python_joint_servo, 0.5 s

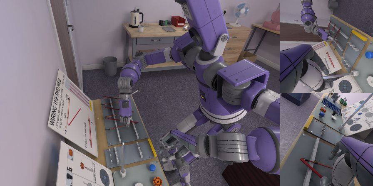R joints 87 41 -74 107 76 -55 -19, 460 -31 26, 0 0 -100, 22 98 0, 29, tips 15 17 107, 16 78 108, 6 43 74, -10 41 65. L joints 98 108 -74 131 127 -33 -103, 416 309 212, 72 1 -69, -1 100 0, 5, tips 15 -33 124, 15 -61 126, 6 -44 74, -10 -40 66. Torso joints 384. Base. Camera 611 585 710, -26 -76 -60, -96 28 7
right.servo_j([1.513, 0.723, -1.285, 1.864, 1.330, -0.961, -0.336])
right.gripper.move(0.029)
right.move_thumb(0.015, 0.017, 0.107)
right.move_index(0.016, 0.078, 0.108)
right.move_middle(0.006, 0.043, 0.074)
right.move_ring(-0.010, 0.041, 0.065)
left.servo_j([1.718, 1.890, -1.286, 2.281, 2.225, -0.584, -1.804])
left.gripper.move(0.005)
left.move_thumb(0.015, -0.033, 0.124)
left.move_index(0.015, -0.061, 0.126)
left.move_middle(0.006, -0.044, 0.074)
left.move_ring(-0.010, -0.040, 0.066)
torso.move(0.384)
base.move(0.000, 0.000, 0.000)

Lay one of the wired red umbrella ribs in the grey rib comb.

right.servo_j([1.491, 0.707, -1.293, 1.808, 1.365, -0.945, -0.441])
right.move_index(0.016, 0.077, 0.107)
right.move_middle(0.006, 0.043, 0.073)
left.move_index(0.015, -0.060, 0.126)
left.move_ring(-0.010, -0.040, 0.065)
